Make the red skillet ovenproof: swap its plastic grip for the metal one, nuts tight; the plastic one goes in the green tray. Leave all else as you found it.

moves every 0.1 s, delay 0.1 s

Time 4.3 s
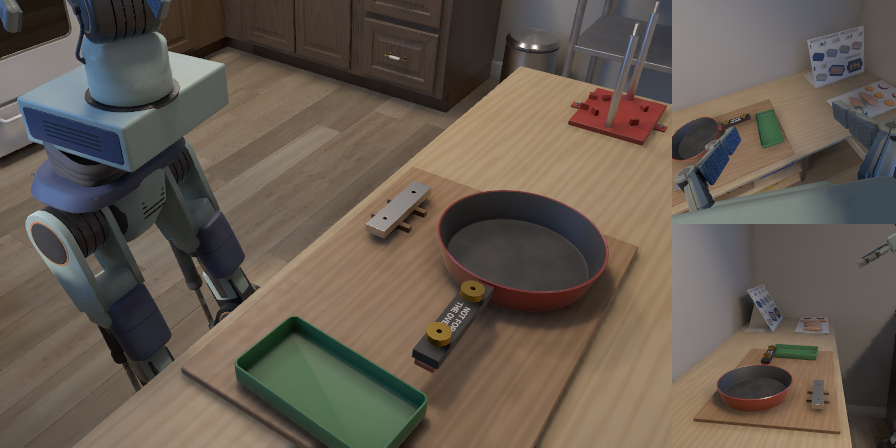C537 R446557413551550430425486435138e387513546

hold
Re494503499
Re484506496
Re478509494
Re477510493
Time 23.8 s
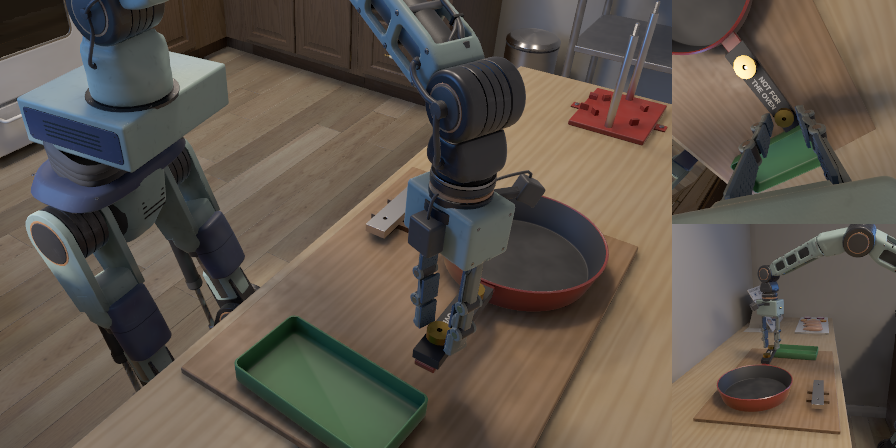C537 R535636387500600501536501407040e491539457

R500501500499559500500
R500500500499559500500
R500500501500556500500
R499500500500542500500
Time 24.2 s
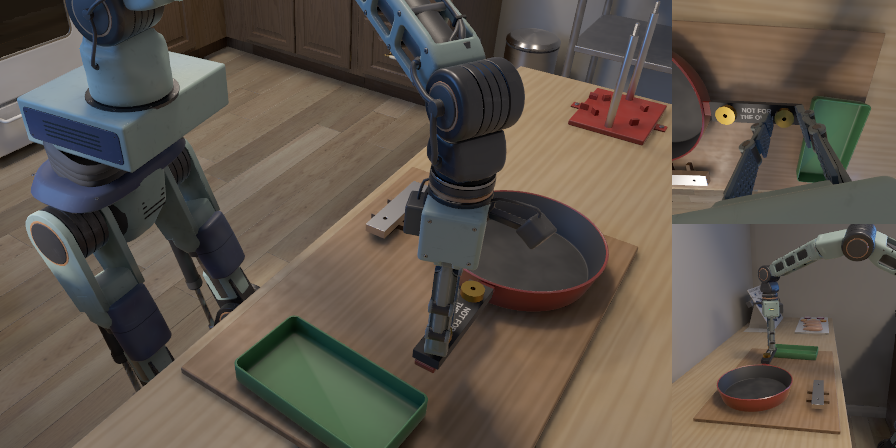C537 R535636387500600500450500413040e494541460

R500500500500526500480
R500500500500512500500
hold
R500500500500500500500
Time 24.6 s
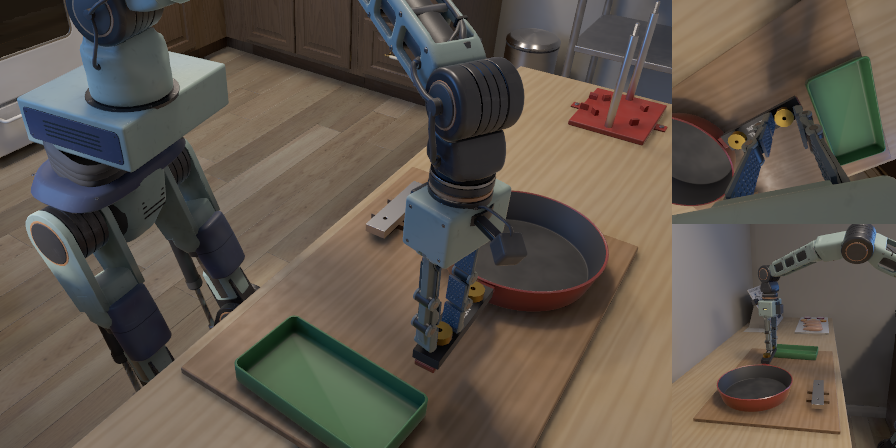C537 R535636387500600500424500435029e495542461

hold
hold
hold
hold
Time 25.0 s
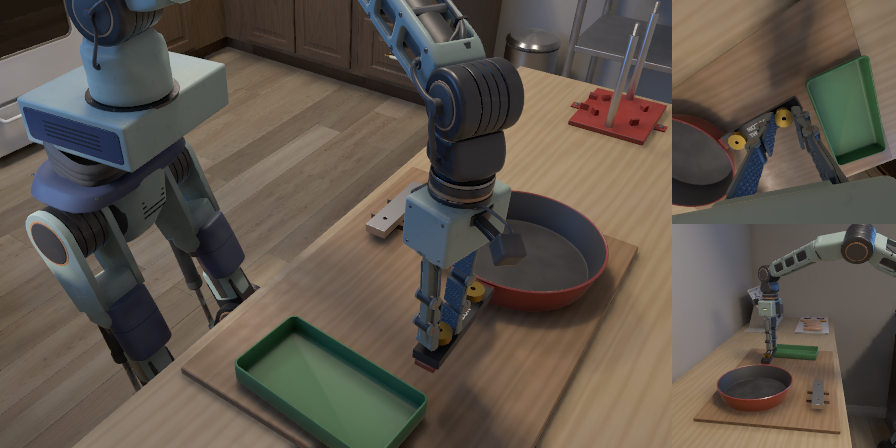C537 R535636387500600500424500435028e495542461

R500500500500475500500e499499498
R500500500500450500500
R500500500500441500500
R500500500500440500500
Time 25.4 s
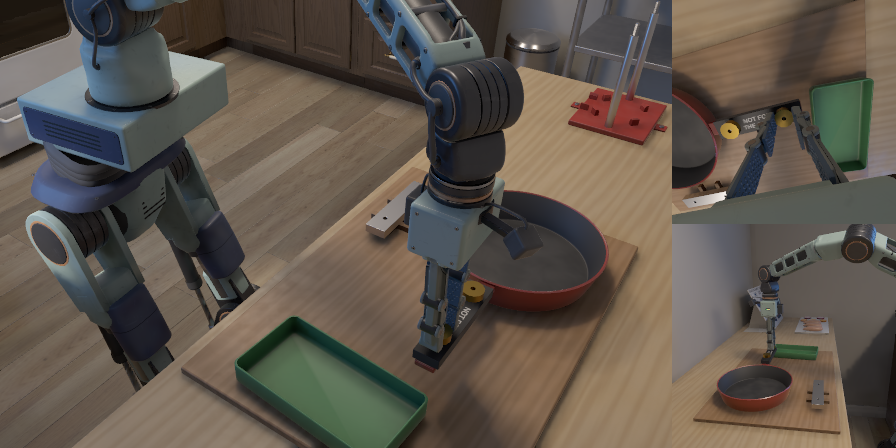C537 R535636387500600500452500412028e494541460

R500500500500441500500
R501500500500441501500
R501500500500440501500
R501500500500441500500
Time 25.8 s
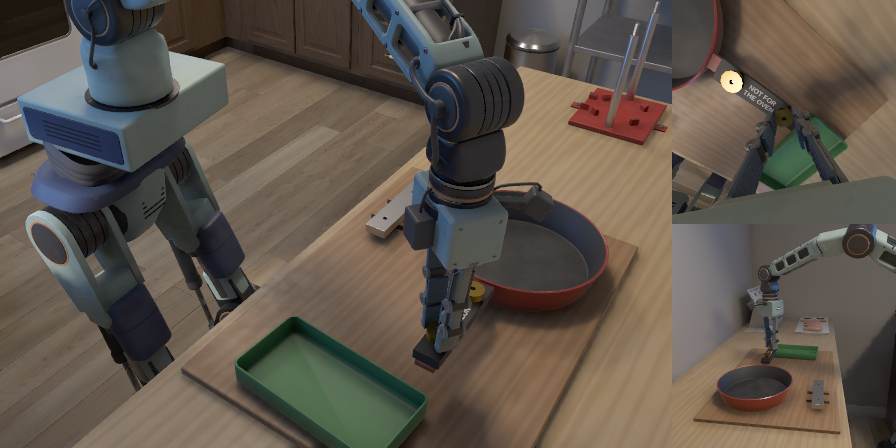C537 R535636387500600500540501408028e490538457

R500500500501441499500
R500500500501441500500
R501500500500441500500
R501500500500440500500
